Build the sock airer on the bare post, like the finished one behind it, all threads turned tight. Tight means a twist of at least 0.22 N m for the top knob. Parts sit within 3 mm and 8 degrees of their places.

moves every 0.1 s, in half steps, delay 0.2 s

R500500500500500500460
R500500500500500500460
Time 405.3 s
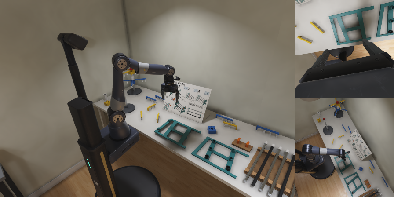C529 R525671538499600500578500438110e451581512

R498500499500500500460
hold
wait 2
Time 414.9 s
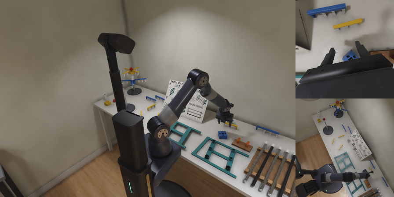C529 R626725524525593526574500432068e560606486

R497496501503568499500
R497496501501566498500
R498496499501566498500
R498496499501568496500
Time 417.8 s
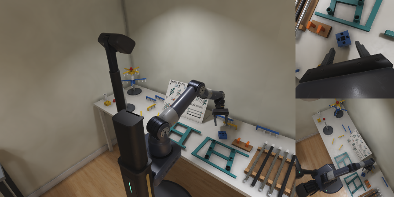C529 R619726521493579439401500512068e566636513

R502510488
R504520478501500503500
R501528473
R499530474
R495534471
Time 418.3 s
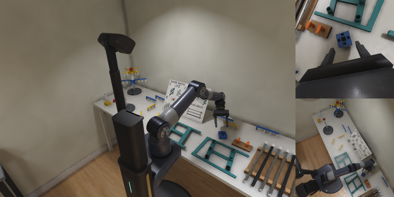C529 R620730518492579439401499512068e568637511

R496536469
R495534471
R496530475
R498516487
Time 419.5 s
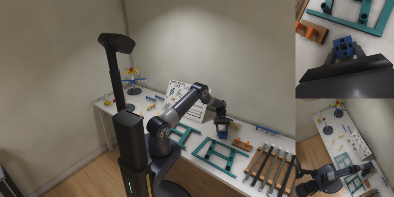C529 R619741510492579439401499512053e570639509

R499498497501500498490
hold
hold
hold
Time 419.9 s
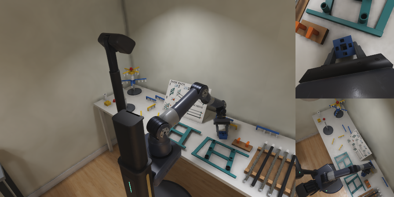C529 R619741510493579439401500512053e570639509

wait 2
R498494499
R498482499e502486501
R498468499e502472501
R500456500e500462500
R498452499e498458499
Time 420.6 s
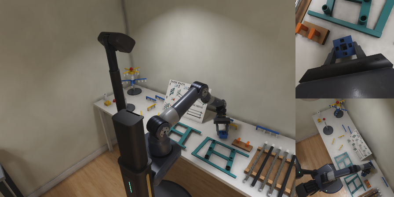C529 R619737510493579439401500512053e570635509

R498456499e500462500
R499466497e502468501
R501466498e502468501
R500462500e502466501
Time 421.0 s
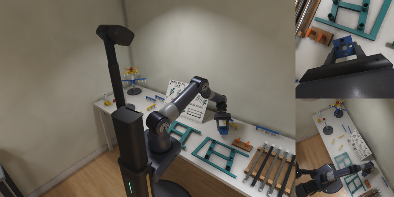C529 R618728510493579439401500512053e570627509

R498462499e502464501
R498466499e502466501
R499478497e504478501
Re504492501
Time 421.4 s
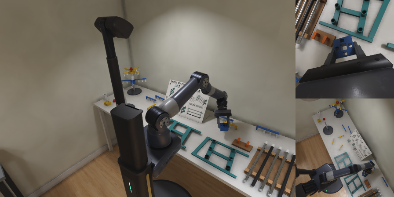C529 R619720510493579439401500512053e570619509

hold
hold
R498496499500500500500
hold
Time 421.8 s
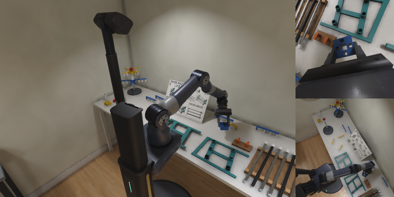C529 R619719510492579439401500512053e570617509

R492494504500496500500
R478490513500488500500
R456484527500474500500
R437476541500462500500
R422470553500454500500
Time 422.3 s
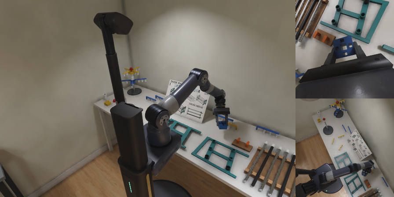C529 R614717513499579438400500501053e566613512

R417470555500450500500
R416470557500448500500
R416468557500450500500
R416468557499450502500
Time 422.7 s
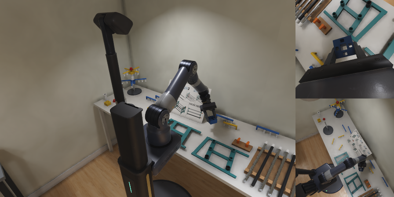C529 R596711526522579442407500464053e549599519

R416470557499450502500
R415470559500450500500
R415470561502450501500
R415470561502450501500
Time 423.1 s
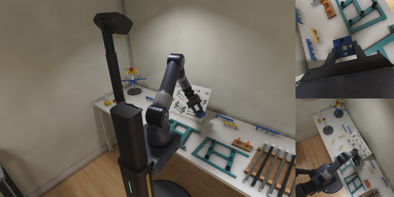C529 R578704539542579455428499431053e531589522

R413468560500448500500
R413468558500450500500
R413468560500450500500
R412470562500450500500
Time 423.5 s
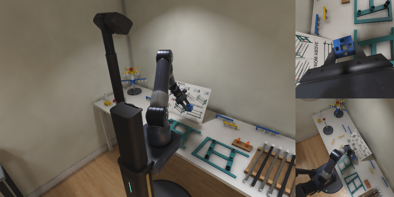C529 R559698553556579475460500409053e514582521

R410470562499448502500
R413470560501448503500
R411470560502450501500
R408470561500450500500
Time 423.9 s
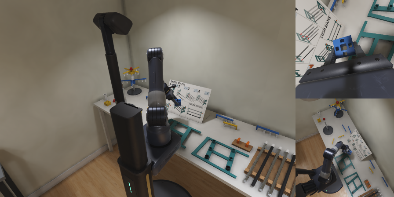C529 R539691567561579498498499400053e501577517

R408470563500450500500
R410468562502450501500
R408468561502448501500
R406468560500448500500
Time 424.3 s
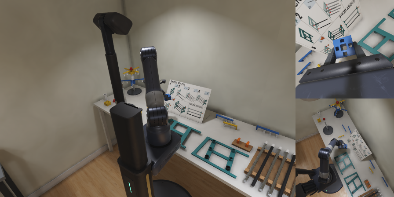C529 R519685582558579522536500407053e492575514

R406470560500448500500
R406470560500448500500
R407470558502450501500
R403468559501448503500
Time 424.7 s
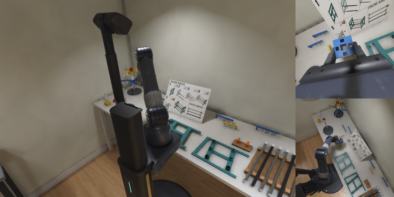C529 R498679596545579542569499428053e487574511

R403468559499448502500
R406470556500450500500
R403470557502448501500
R404468555502448501500
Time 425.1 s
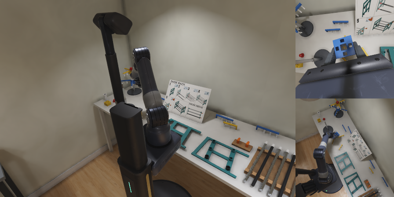C529 R476672609525579556592499460053e483575512

R402468554500448500500
R402468554500448500500
R405470553500448500500
R405470551501448503500
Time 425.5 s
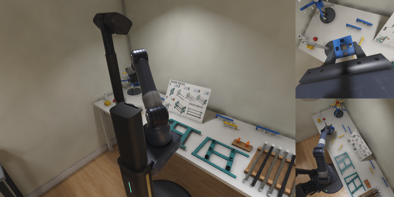C529 R455666622501579561600499499053e479579516

R403470553501448503500
R404470551500448500500
R409474546500450500500
R428488536502460501500
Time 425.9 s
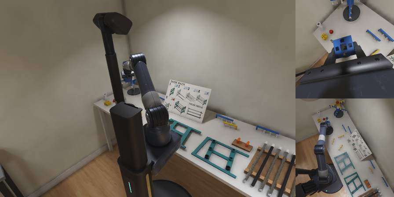C529 R433659634478579557593500537053e475589525

R459514519502476501500
R483526507499490502500
hold
R503502499500500500500
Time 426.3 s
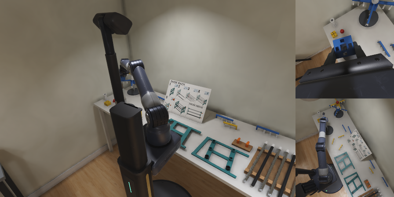C529 R422661640466579551583500555053e472600532

hold
hold
hold
hold
R501498496
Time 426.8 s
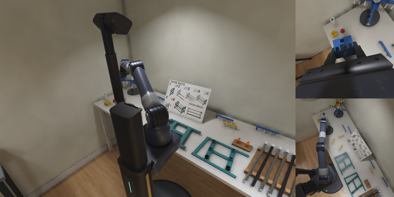C529 R422662640466579551583500555053e472600532

hold
R501496496
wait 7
R501510498
R502522501498500499500
R502526501
R501522498
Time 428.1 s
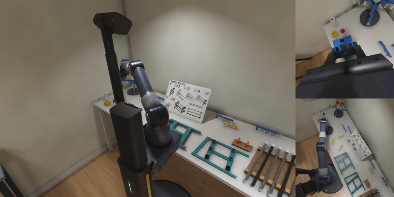C529 R422663640466579551583500555053e472601533

R501520496
R501518498
R501518498
R501516498
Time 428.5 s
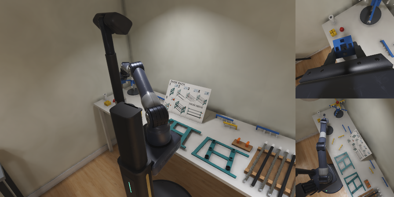C529 R422669640466580550583500555053e471603533

R501512496
hold
hold
R503490497
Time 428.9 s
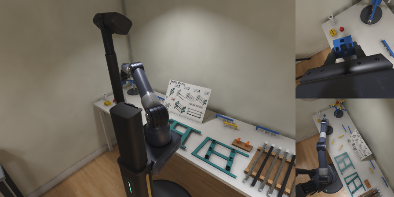C529 R422670640466579551583500555053e471603534

R503472497
R503454499
R501456498
R501470498
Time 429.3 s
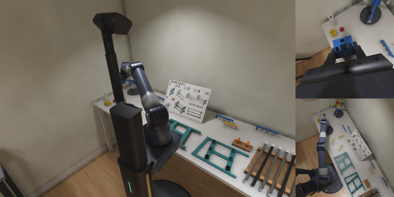C529 R422666640466580550583500555053e472602533

hold
hold
hold
hold
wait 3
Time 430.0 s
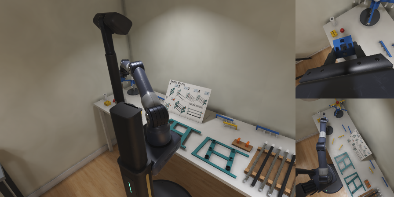C529 R422662641466580550583500555053e472601533

hold
R499512496
R499526496
R501530496
R501526498
R501524498
R501524496
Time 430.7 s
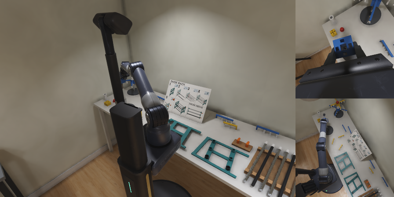C529 R422668640466580550583500555053e471602533

R501514496
hold
hold
hold
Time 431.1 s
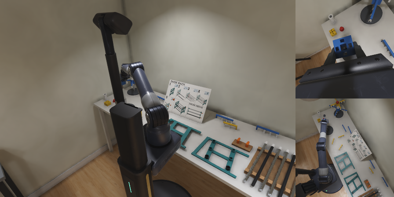C529 R422672640466579550583500555053e471603534

hold
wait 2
R503494499
hold
hold
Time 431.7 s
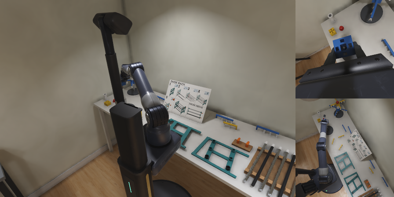C529 R422672640466580550583500555053e471603534

hold
R503518499
R503536499
R503546499
R503542499
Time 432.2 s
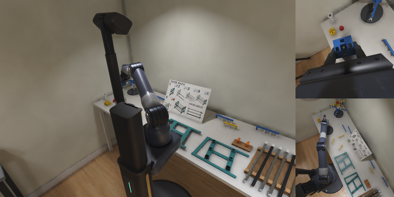C529 R422676640466579550583501555053e471605534

R503540499
R503544499
R502566501
R502578501
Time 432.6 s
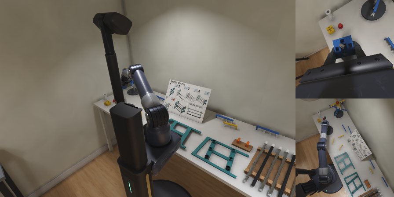C529 R422685640466580550583500555053e470608536

R502586501
R502584501
R502566501
R502544501
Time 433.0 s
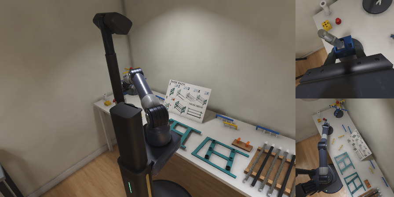C529 R422703640466580550583500555053e469618540

R502530501
R502520501
R503510499
R502502501
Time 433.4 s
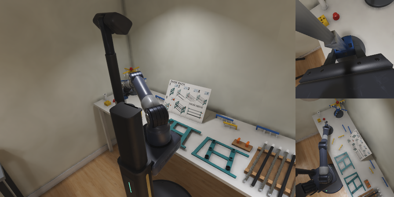C529 R422711640466580550583500555053e468623541

hold
hold
R502500501500502500514
hold
R503500499500500500500
